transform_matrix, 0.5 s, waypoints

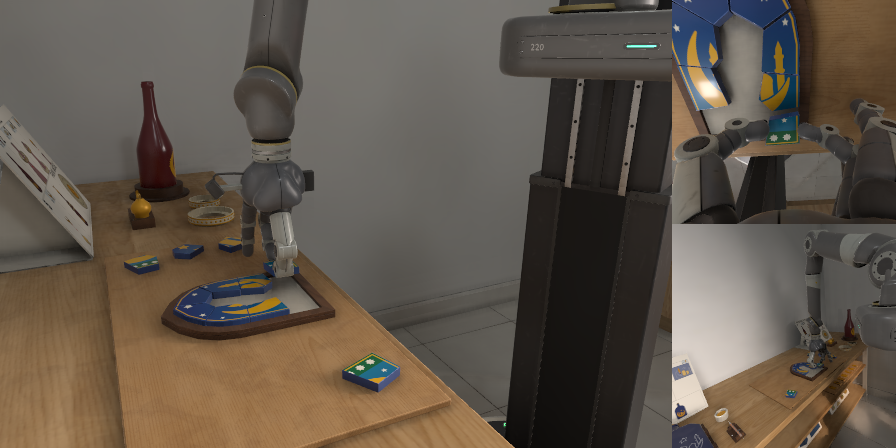R 367 -348 49, -1 -2 -100, -48 -88 2, 34, tips 0 -30 158, 30 94 176, 0 27 160, -30 95 176. Camera 904 282 387, -70 -64 -31, -68 74 -1
matrix: 0.876 -0.482 -0.010 0.367 -0.482 -0.876 -0.022 -0.348 0.002 0.024 -1.000 0.049; gripper: 0.034; thumb: 0.000 -0.030 0.158; index: 0.030 0.094 0.176; middle: 0.000 0.027 0.160; ring: -0.030 0.095 0.176

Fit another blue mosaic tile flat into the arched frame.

matrix: 0.874 -0.486 -0.008 0.367 -0.486 -0.874 -0.026 -0.348 0.005 0.027 -1.000 0.045; gripper: 0.020; thumb: 0.000 -0.025 0.156; middle: 0.000 0.019 0.157
